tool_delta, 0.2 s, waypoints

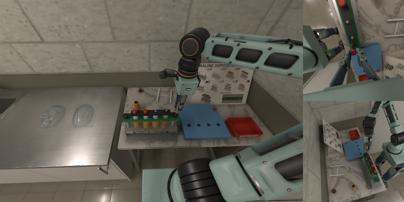R 124 399 328, 1 100 0, -3 0 100, 20. Base. Camera 647, 0 74 68, 100 0 0

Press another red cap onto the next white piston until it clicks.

R550505482500501500490
